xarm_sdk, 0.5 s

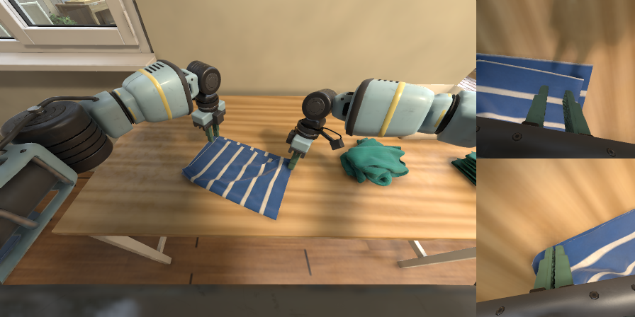R 536 -182 824, -19 13 -97, -82 53 23, 2. L 647 91 854, 1 -1 -100, 84 -54 1, 23. Base. Head 0 50. Camera 210 0 1249, 64 0 -77, 0 -100 0
right.set_servo_cartesian([536.4, -182.0, 824.0, 166.5, 0.4, -123.1])
right.set_gripper_position(17)
left.set_servo_cartesian([646.9, 90.5, 854.3, 179.5, 0.2, 57.3])
left.set_gripper_position(177)
base.move(0.0, 0.0, 0.0)
head.move(0.0, 50.1)

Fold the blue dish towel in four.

right.set_servo_cartesian([536.6, -182.2, 822.4, 166.4, 0.4, -123.0])
right.set_gripper_position(0)
left.set_servo_cartesian([659.7, 77.1, 828.0, 179.8, 0.0, 57.1])
left.set_gripper_position(154)
base.move(0.0, -0.1, 0.0)
head.move(0.0, 50.0)
